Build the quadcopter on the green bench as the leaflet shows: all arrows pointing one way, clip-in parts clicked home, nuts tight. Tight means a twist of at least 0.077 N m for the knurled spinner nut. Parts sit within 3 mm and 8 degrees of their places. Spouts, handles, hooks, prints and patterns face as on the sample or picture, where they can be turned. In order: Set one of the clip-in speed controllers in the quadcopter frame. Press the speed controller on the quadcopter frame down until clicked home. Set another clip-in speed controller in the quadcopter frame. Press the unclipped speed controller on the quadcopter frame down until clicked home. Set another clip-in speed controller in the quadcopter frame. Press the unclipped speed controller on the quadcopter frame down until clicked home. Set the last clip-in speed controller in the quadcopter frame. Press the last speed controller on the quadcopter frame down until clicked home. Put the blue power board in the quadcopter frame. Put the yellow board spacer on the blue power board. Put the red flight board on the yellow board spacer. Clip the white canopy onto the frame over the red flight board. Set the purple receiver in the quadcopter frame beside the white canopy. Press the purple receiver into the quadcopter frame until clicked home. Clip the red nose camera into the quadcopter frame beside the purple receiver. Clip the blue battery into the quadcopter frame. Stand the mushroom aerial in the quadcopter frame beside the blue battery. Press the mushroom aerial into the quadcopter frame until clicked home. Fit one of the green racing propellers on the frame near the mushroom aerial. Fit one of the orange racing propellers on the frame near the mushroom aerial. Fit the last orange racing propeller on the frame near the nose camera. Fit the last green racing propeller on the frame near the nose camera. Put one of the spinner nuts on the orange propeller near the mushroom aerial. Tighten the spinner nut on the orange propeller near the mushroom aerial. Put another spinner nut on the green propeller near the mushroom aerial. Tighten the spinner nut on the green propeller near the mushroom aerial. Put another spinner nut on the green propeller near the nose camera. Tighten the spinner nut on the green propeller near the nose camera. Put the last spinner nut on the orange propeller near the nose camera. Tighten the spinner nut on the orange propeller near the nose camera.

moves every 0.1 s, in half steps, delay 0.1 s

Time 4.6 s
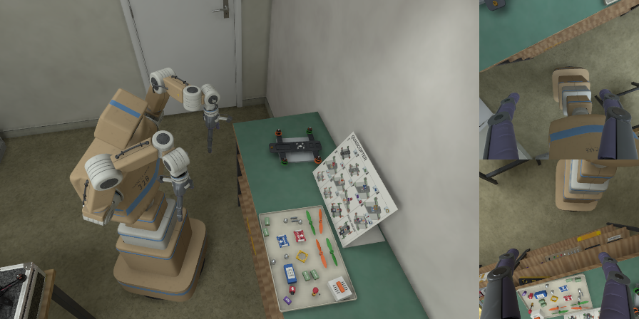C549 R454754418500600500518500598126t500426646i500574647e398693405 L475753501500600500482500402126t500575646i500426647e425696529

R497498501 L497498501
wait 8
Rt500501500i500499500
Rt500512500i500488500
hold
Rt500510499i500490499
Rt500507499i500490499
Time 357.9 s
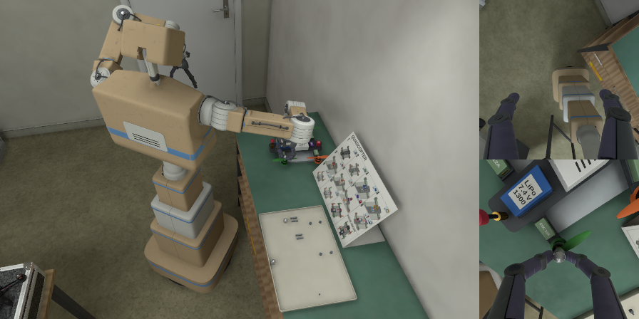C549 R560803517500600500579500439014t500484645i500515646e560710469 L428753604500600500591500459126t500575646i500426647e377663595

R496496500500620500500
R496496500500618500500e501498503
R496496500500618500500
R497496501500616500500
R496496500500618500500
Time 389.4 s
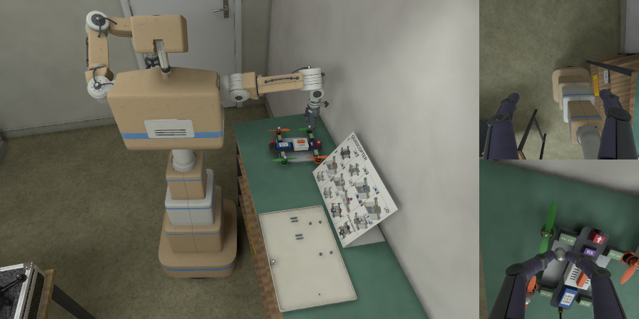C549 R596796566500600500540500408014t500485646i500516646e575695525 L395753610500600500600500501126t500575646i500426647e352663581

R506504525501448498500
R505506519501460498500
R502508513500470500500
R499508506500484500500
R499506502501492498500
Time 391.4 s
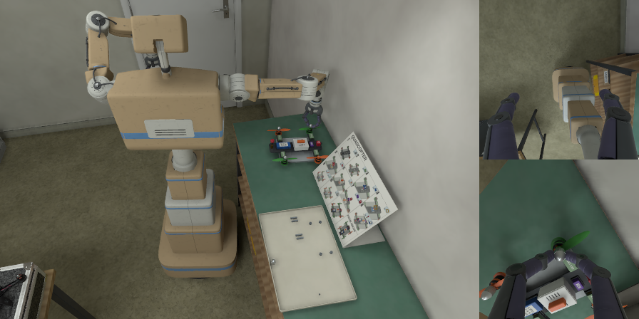C549 R599802573499600500586500450014t500485646i500516646e574710532 L395753610500600500600500501126t500575646i500426647e352663581

hold
R497496498
hold
hold
hold
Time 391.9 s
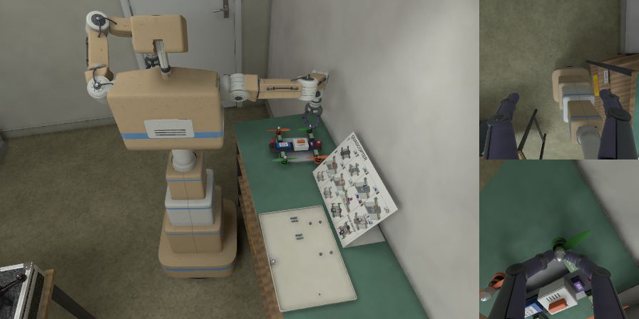C549 R599802573500600500586500450014t500485646i500516646e574710532 L395753610500600500600500501126t500575646i500426647e352663581

hold
hold
R498498499500548500500
R498498499501596498500
R497496498501618498500
R497496498500622500500
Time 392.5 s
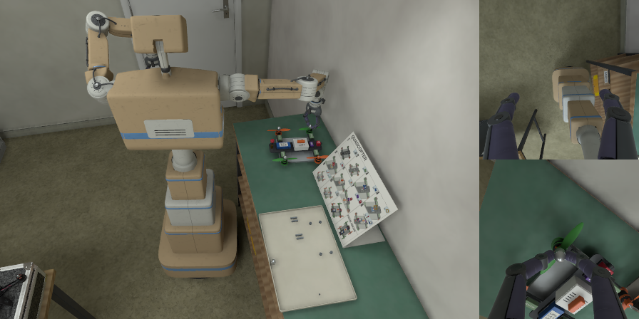C549 R599802573500600500557500418014t500486646i500516646e574710532 L395753610500600500600500501126t500575646i500426647e352663581

R497498498500620500500
R498498496500620500500
R498496496501620498500
R497496498501622498500
R497498498500620500500
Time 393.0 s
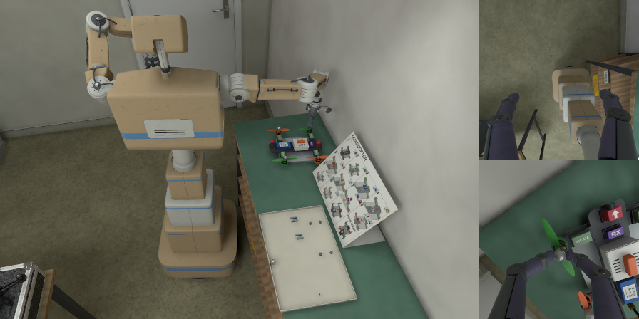C549 R599802574500600500454500411014t500486646i500516646e574712532 L395753610500600500600500501126t500575646i500426647e352663581

R497498498500622500500
R495498497500620500500i500486495
R495498497501620498500
R495498497501622498500e500498500
R495498497503622499500
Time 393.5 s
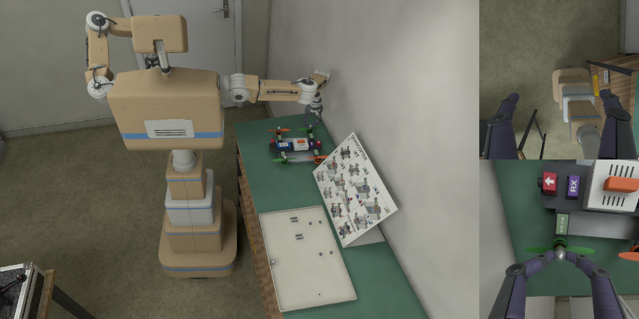C549 R600802573500600499400500500014t500485646i500516646e574714532 L395753610500600500600500501126t500575646i500426647e352663581

R497496498502620501500
R497496498502620501500e500506504
R497498498500620500500
R497498498500620500500e498502503
R497498498501622498500
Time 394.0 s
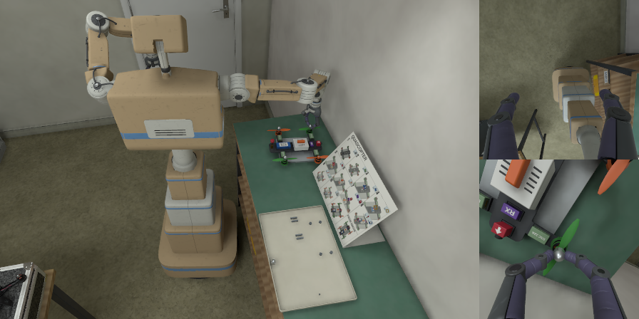C549 R599802573500600499454500589014t500484646i500515646e574713531 L395753610500600500600500501126t500575646i500426647e352663581

R497498498501620498500i500489496
R497498498502622501500e499504502
R497498498502620501500
R497496498501620498500
R497498498501620498500e498504499
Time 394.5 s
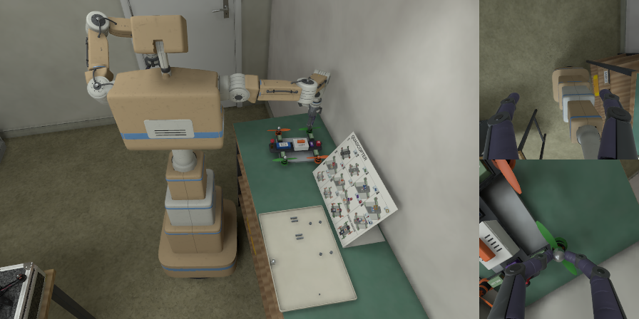C549 R599802573500600500557500582014t500484646i500515646e574713531 L395753610500600500600500501126t500575646i500426647e352663581

R497498498500620500500
R497498498500618500500
R496498500501622498500
R497496498501614498500
R497494498503574499500
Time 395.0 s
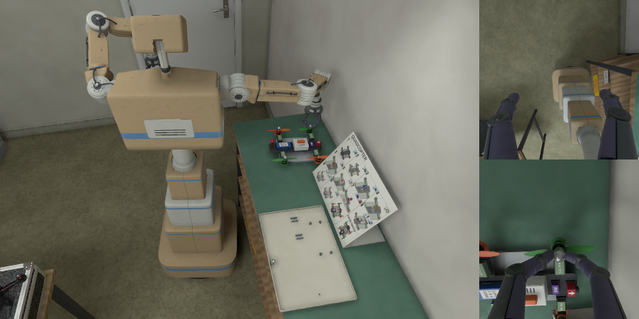C549 R599802573500600499599500488014t500485646i500515646e573715531 L395753610500600500600500501126t500575646i500426647e352663581

R497492498
R497492498500504500500
hold
hold
hold
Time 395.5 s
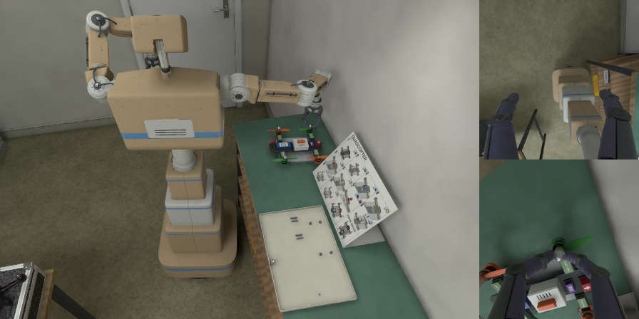C549 R599802573500600499594500466014t500485646i500515646e573716531 L395753610500600500600500501126t500575646i500426647e352663581

R497496498t500504499i500494498
R497498498t500499500i500499500
R497496498500488500500t500498500i500502500
R497494498500470500500t500496500i500504500
R497494498502436501500t500496500i500504500
R498494496502404501500
R497496494500388500500t500498500
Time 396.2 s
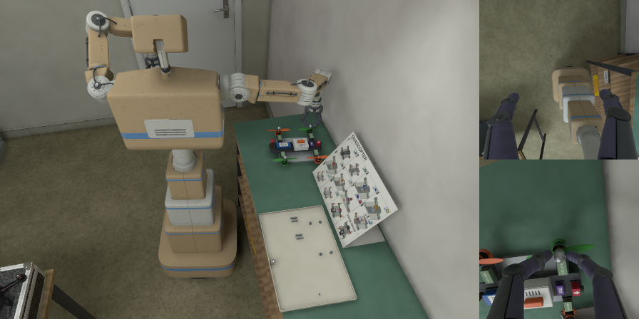C549 R599802574499600500600501497023t500480646i500520647e573715531 L395753610500600500600500501126t500575646i500426647e352663581

R497496494501382498500
R497496494500384500500t500499500
R496496495500384500500
R495496497500384500500
R496496495500382500500
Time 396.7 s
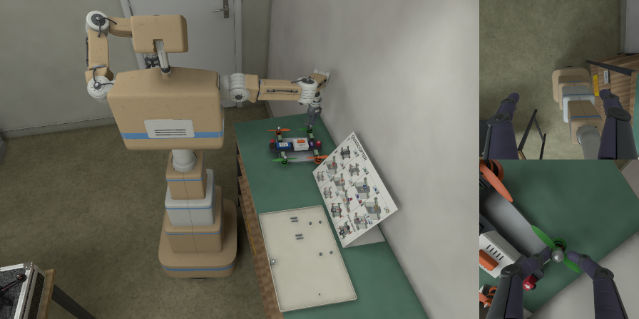C549 R599802574500600500552500585026t500478646i500521647e574713532 L395753610500600500600500501126t500575646i500426647e352663581

R498496496500384500500
R497496494500384500500
R496496495500384500500
R496496495500384500500
R498496496500384500500
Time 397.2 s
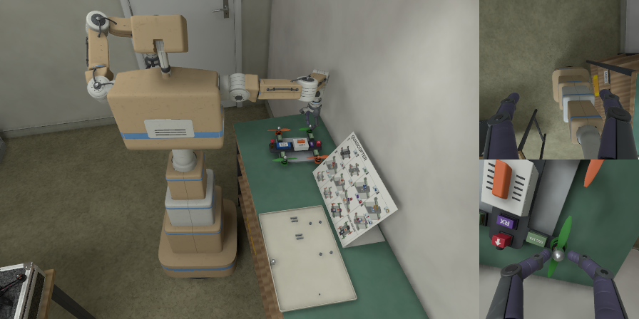C549 R599802574500600500452500588026t500478646i500521647e574711531 L395753610500600500600500501126t500575646i500426647e352663581

R498496496500382500500
R498496496500384500500
R496496495500384500500
R495496497500384500500
R498496496500384500500
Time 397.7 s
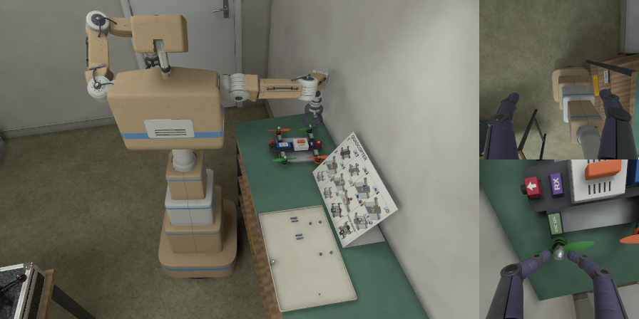C549 R599802573500600500400500502026t500478646i500521647e574710532 L395753610500600500600500501126t500575646i500426647e352663581

R498496496500384500500
R498496496500384500500
R497496498500382500500
R497498498502384501500
R496498495500384500500
